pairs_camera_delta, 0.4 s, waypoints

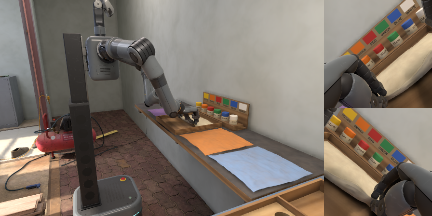R 192 82 1197, 39 84 38, 81 -51 29, 0, tips 19 41 122, 24 56 123, 6 48 125, -14 43 56. L 128 44 1357, 40 84 37, -86 49 -17, 0, tips 17 -32 123, 23 -47 124, 6 -45 123, -14 -43 56. Base. Camera 1218, -1 -97 -25

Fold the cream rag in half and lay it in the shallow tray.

R: position x=-3 y=+3 z=+0 rotation rx=+0.0 ry=+0.0 rz=+0.1 thumb thumb_x=+0 thumb_y=+8 thumb_z=-3 index index_x=+0 index_y=-2 index_z=+0 middle middle_x=+0 middle_y=-6 middle_z=-4 ring ring_x=+0 ring_y=+0 ring_z=+0 | L: position x=-2 y=+3 z=+0 rotation rx=+0.0 ry=-0.1 rz=+0.1 thumb thumb_x=+1 thumb_y=-14 thumb_z=-4 index index_x=+0 index_y=+6 index_z=-2 middle middle_x=+0 middle_y=+3 middle_z=-2 ring ring_x=+0 ring_y=+1 ring_z=+1 | base forward=+0 left=+0 turn_left=+0.0
